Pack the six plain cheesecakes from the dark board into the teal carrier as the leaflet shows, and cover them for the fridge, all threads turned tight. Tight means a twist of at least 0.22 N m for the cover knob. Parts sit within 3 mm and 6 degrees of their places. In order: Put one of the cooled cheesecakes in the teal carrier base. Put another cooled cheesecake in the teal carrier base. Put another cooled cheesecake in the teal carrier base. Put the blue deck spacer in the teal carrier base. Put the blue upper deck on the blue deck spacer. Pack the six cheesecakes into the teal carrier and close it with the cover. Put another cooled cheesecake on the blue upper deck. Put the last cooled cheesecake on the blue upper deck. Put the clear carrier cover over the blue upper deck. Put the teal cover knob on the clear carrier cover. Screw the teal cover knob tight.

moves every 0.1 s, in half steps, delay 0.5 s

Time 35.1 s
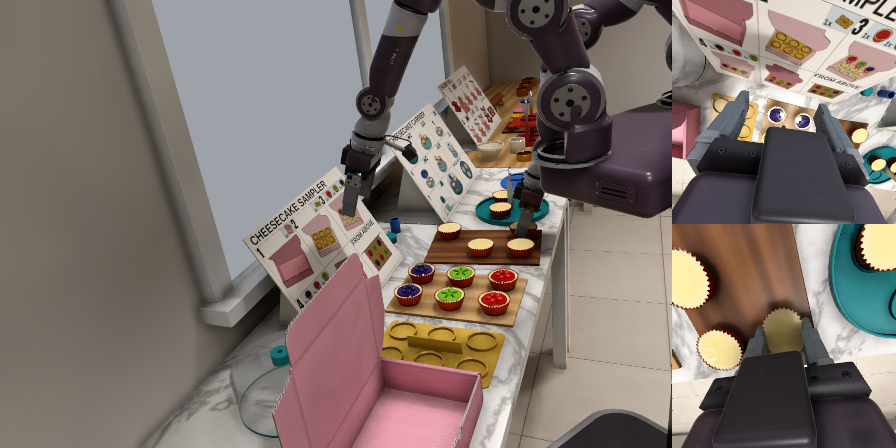C523 R593665577473595514545500589050e625545561 L491610527468594513536500593094e549501504

hold
hold
hold
R512494521500508500500 L508496518501508502460
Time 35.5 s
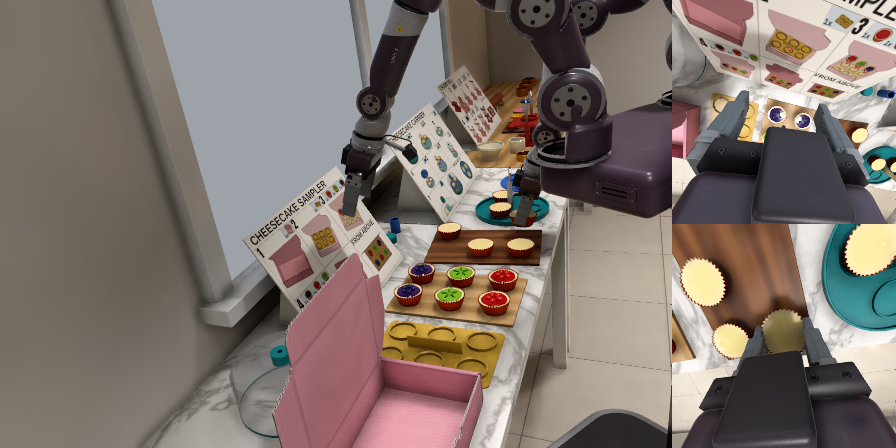C523 R593658576473595514545500589051e628537559 L491610527468594513536500593094e550501504

R524488544500516500500 L513498541501516502460
R534484568501522502500 L517498564501524502460
R542484587501528502500 L520498581502530503488
R547490595500532500500 L523496589503534505500
R551496598499532498500e524502556 L524496591503534505500
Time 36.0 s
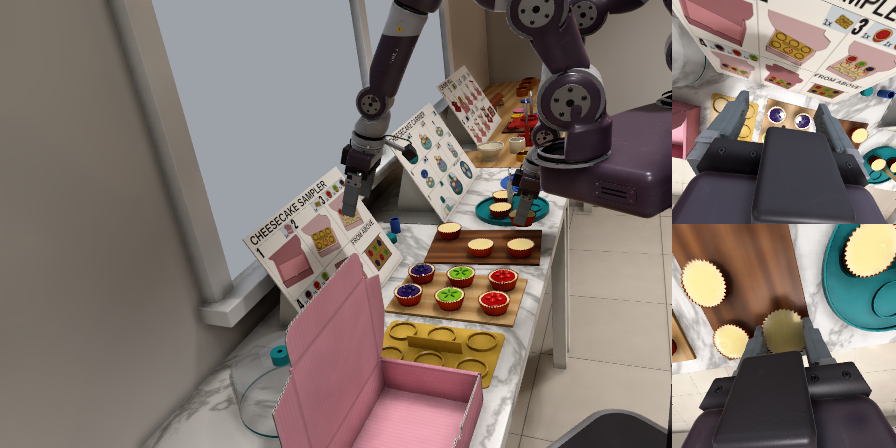C523 R593658577473595514545500589050e628537559 L491610527468594513536500593094e550501504

R550500596502532499500e520504558 L524498591504534502500
R547502591502528499500e525512550 L525502592504536502500e503514517
R539502574502522499500 L525506592505536504500e496518540
R531502552500514500500 L525512592505536504500
